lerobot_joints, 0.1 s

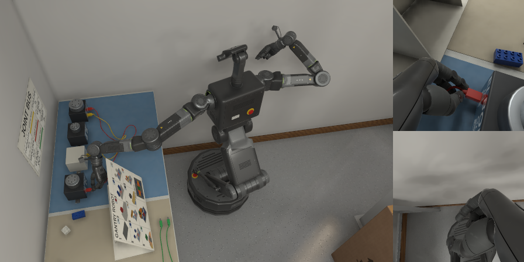R joints 92 118 -44 135 -42 84 -95, 195 -287 315, -3 84 -54, 73 -35 -58, 18, tips 15 24 125, 15 70 125, 7 44 74, -10 41 66, -21 39 59. L joints 115 109 -117 42 -130 85 -25, -62 901 36, -4 57 -82, 91 35 20, 0, tips 15 -52 120, 28 -61 128, 4 -48 122, -10 -43 56, -22 -42 51. Torso joints 280. Base. Camera -1042 827 1652, 53 -30 -79, -46 -89 3
{"right_j1.pos": 92.2, "right_j2.pos": 117.6, "right_j3.pos": -44.2, "right_j4.pos": 134.9, "right_j5.pos": -41.9, "right_j6.pos": 84.1, "right_j7.pos": -94.5, "right_grip.pos": 19, "right_thumb_x.pos": 14.7, "right_thumb_y.pos": 23.8, "right_thumb_z.pos": 124.6, "right_index_x.pos": 15.2, "right_index_y.pos": 70.1, "right_index_z.pos": 125.4, "right_middle_x.pos": 6.6, "right_middle_y.pos": 43.5, "right_middle_z.pos": 74.2, "right_ring_x.pos": -9.8, "right_ring_y.pos": 40.5, "right_ring_z.pos": 65.8, "right_little_x.pos": -21.2, "right_little_y.pos": 38.8, "right_little_z.pos": 59.4, "left_j1.pos": 115.2, "left_j2.pos": 108.9, "left_j3.pos": -116.6, "left_j4.pos": 42.1, "left_j5.pos": -130.2, "left_j6.pos": 84.9, "left_j7.pos": -24.8, "left_grip.pos": 0, "left_thumb_x.pos": 15.2, "left_thumb_y.pos": -51.6, "left_thumb_z.pos": 119.9, "left_index_x.pos": 27.6, "left_index_y.pos": -60.9, "left_index_z.pos": 127.8, "left_middle_x.pos": 4.2, "left_middle_y.pos": -47.5, "left_middle_z.pos": 122.0, "left_ring_x.pos": -10.0, "left_ring_y.pos": -42.8, "left_ring_z.pos": 56.0, "left_little_x.pos": -21.9, "left_little_y.pos": -41.5, "left_little_z.pos": 51.2, "t1.pos": 280.1, "forward.pos": 0.0, "left.pos": 0.0, "turn_left.pos": 0.0}

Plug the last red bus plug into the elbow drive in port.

{"right_j1.pos": 92.0, "right_j2.pos": 117.3, "right_j3.pos": -43.8, "right_j4.pos": 135.0, "right_j5.pos": -42.0, "right_j6.pos": 84.0, "right_j7.pos": -94.1, "right_grip.pos": 19, "right_thumb_x.pos": 14.9, "right_thumb_y.pos": 23.8, "right_thumb_z.pos": 124.6, "right_index_x.pos": 14.6, "right_index_y.pos": 69.5, "right_index_z.pos": 125.3, "right_middle_x.pos": 6.6, "right_middle_y.pos": 43.7, "right_middle_z.pos": 74.0, "right_ring_x.pos": -9.9, "right_ring_y.pos": 40.7, "right_ring_z.pos": 65.5, "right_little_x.pos": -21.0, "right_little_y.pos": 38.7, "right_little_z.pos": 59.3, "left_j1.pos": 116.5, "left_j2.pos": 107.1, "left_j3.pos": -118.7, "left_j4.pos": 39.7, "left_j5.pos": -129.3, "left_j6.pos": 82.6, "left_j7.pos": -26.2, "left_grip.pos": 0, "left_thumb_x.pos": 20.0, "left_thumb_y.pos": -75.0, "left_thumb_z.pos": 105.4, "left_index_x.pos": 18.2, "left_index_y.pos": -33.0, "left_index_z.pos": 116.0, "left_middle_x.pos": 4.9, "left_middle_y.pos": -38.0, "left_middle_z.pos": 116.1, "left_ring_x.pos": -10.1, "left_ring_y.pos": -43.1, "left_ring_z.pos": 55.9, "left_little_x.pos": -21.0, "left_little_y.pos": -40.8, "left_little_z.pos": 52.0, "t1.pos": 280.1, "forward.pos": 0.0, "left.pos": 0.1, "turn_left.pos": 0.0}
